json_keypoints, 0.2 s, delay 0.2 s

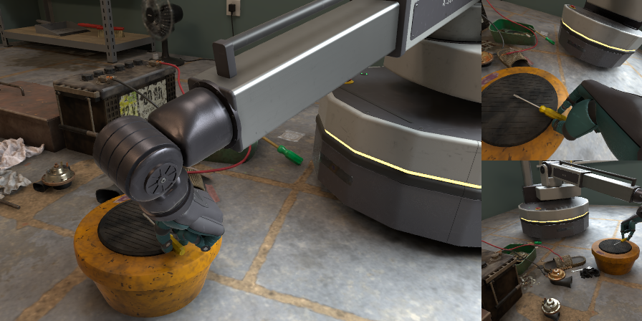R 715 215 144, 24 -28 -93, -93 -33 -15, 0, tips 15 34 123, 16 62 122, 7 33 70, -8 29 64, -17 31 56. Camera 793 685 517, -31 -84 -45, -94 34 3
{"arm": {"points": [686.1, 247.9, 255.6, 724.7, 218.1, 145.5, 706.0, 211.5, 142.6], "thumb": [15.2, 34.4, 123.1], "index": [15.9, 62.3, 122.1], "middle": [6.8, 32.6, 69.8], "ring": [-8.2, 28.9, 64.3], "little": [-17.1, 31.2, 55.9]}}

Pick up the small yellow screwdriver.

{"arm": {"points": [686.1, 247.9, 255.6, 729.4, 219.8, 146.2, 701.3, 209.8, 141.9], "thumb": [15.2, 26.4, 122.1], "index": [15.3, 68.4, 122.6], "middle": [6.8, 34.6, 81.1], "ring": [-8.7, 29.9, 70.6], "little": [-17.1, 31.1, 66.1]}}
